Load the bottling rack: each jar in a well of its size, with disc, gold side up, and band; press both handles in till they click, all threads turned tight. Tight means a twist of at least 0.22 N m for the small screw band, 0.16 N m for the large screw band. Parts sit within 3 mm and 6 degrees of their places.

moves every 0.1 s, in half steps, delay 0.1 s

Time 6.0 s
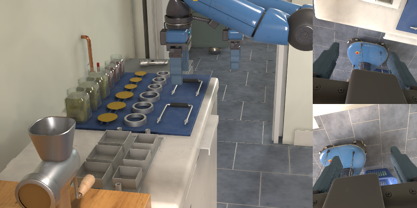C524 R565646653500600500519500598094e635596615 L513614539500600500519500598094e585579514

hold
B501499499
B503497497
B506495495
B510493493
B513490490
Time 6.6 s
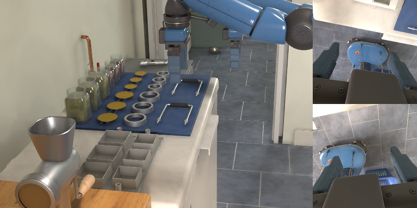C524 R565646656500600500520500598094e634596617 L512614543500600500520500598094e584579516

B515487487
B518484485
B521483483
B523481481
B524479480
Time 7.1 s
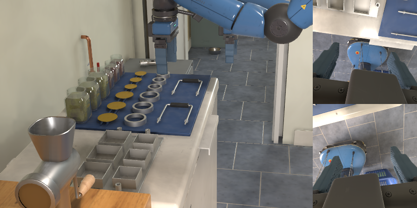C524 R563646672500600500526500597094e630596628 L504614562500600500526500597094e575579530

B526477478
B529476476
B530474475
L500500502 B531473474
B532473474
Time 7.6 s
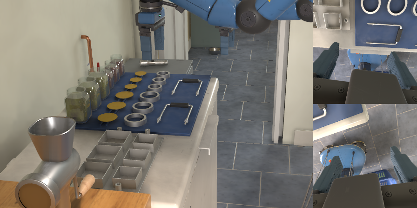C524 R563646698500600500534500594094e626596647 L494614594500600500534500594094e562579555

B533472473
B533471472
B533472472
B532472473
B532472474
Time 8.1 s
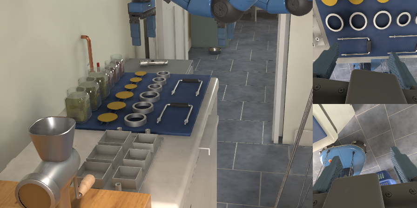C524 R566646729500600500544500590094e623596671 L486614632500600500544500590094e549579586

B531473474
B530475475
B529476476
B528477477
B525478479
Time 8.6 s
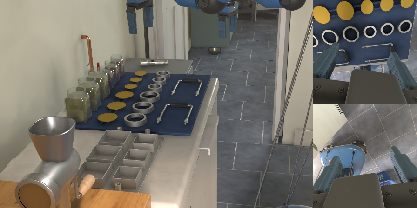C524 R571646756500600500553500585094e622596694 L482614668500600500553500585094e541579616

B523480481
B521482482
B519485484
B516487487
B513489490
